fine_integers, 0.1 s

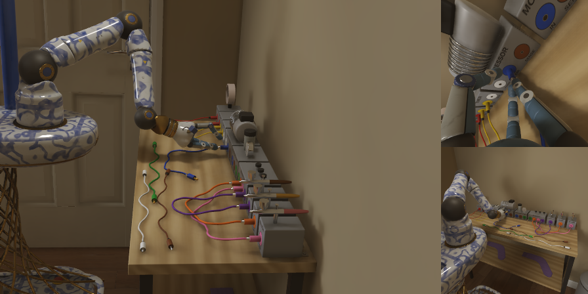R 624 59 44, 92 9 -39, -39 -2 -92, 25, tips 0 -32 146, -6 6 150, -19 7 150. Base. Camera 420 -1585 660, 13 93 -35, 99 -11 6
62373,5863,4365,-15429,14202,-9243,2487,0,-3222,14635,-616,614,14966,-1921,681,14987,0,0,0

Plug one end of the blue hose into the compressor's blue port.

62458,5871,4405,-15390,14196,-9286,2038,0,-3229,14635,-298,692,15070,-1202,659,14691,0,0,0
